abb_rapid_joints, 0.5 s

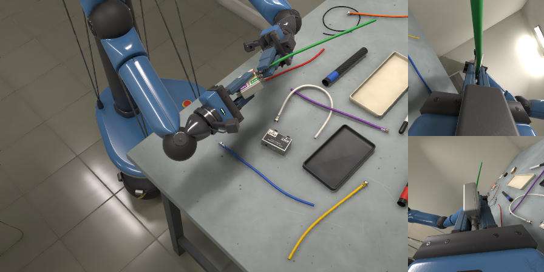R joints 20 25 47 94 -102 120, 569 -161 223, 16 98 12, 70 -2 -71, 24. L joints -14 18 57 109 -64 -60, 574 -107 226, 28 -95 17, -63 -5 78, 10. Torso joints 775. Base. Camera 876 -720 932, -35 44 -83, 79 61 -1
T_ROB_R: MoveAbsJ [19.9,25.3,47.3,93.7,-102.3,119.5], vmax, fine, tool0;
T_ROB_R: g_MoveTo 24.0;
T_ROB_L: MoveAbsJ [-14.5,18.0,57.5,108.7,-63.5,-59.8], vmax, fine, tool0;
T_ROB_L: g_MoveTo 10.4;
Set_torso [775.0];
Set_base [0.0,0.0,0.0];

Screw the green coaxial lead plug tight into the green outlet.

T_ROB_R: MoveAbsJ [19.8,25.2,47.6,93.7,-102.1,119.6], vmax, fine, tool0;
T_ROB_R: g_MoveTo 0.9;
T_ROB_L: MoveAbsJ [-19.2,8.3,86.9,66.4,-44.7,-2.5], vmax, fine, tool0;
T_ROB_L: g_MoveTo 0.4;
Set_base [0.0,0.2,0.0];
